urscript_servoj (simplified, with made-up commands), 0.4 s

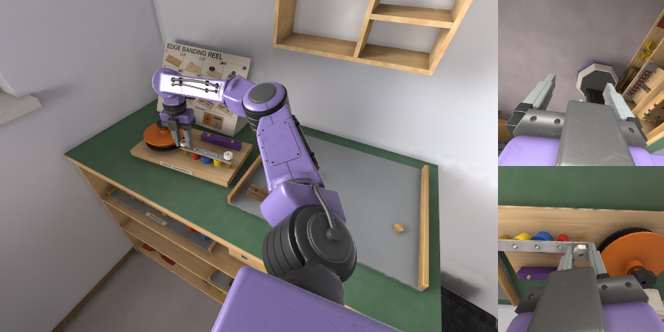R joints 113 63 52 58 -42 -98 -83, 539 -579 883, 0 0 -100, 98 22 0, 29. L joints 165 -12 -11 120 35 -57 -5, 428 276 949, 0 0 -100, 0 -100 0, 94. Torso joints 672. Base. Head -67 44. Camera 82 -75 1392, 28 -66 -70, -92 -39 0
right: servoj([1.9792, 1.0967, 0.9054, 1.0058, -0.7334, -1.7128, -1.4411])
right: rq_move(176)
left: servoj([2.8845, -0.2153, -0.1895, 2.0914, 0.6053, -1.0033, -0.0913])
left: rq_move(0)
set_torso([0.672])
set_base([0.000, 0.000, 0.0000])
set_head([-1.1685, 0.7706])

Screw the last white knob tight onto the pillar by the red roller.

right: servoj([2.0559, 1.0693, 0.7614, 1.0081, -0.6707, -1.6648, -0.4133])
right: rq_move(192)
left: servoj([2.8858, -0.2158, -0.1893, 2.0912, 0.6056, -1.0049, -0.0903])
set_base([0.000, 0.000, -0.0001])
set_head([-1.1658, 0.7713])
